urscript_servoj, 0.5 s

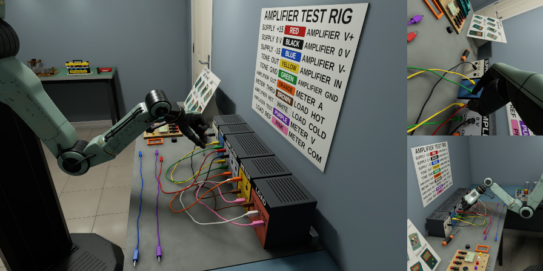R joints -34 18 112 30 -86 -77, 524 411 130, 54 23 -81, -32 95 5, 7, tips 19 38 149, 21 75 150, 8 52 90, -14 48 80. Torso joints 571. Base. Camera 944 -334 576, -44 78 -44, 87 49 1
servoj([-0.5852, 0.3153, 1.9535, 0.5153, -1.4935, -1.3409])
rq_move(240)
set_thumb([0.019, 0.038, 0.149])
set_index([0.021, 0.075, 0.150])
set_middle([0.008, 0.052, 0.090])
set_ring([-0.014, 0.048, 0.080])
set_torso([0.571])
set_base([0.000, 0.000, 0.0000])

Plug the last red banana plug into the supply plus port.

servoj([-0.6726, 0.2465, 2.1058, 0.3256, -1.5788, -0.8978])
set_thumb([0.019, 0.037, 0.149])
set_ring([-0.014, 0.049, 0.079])
set_base([0.000, 0.000, -0.0001])
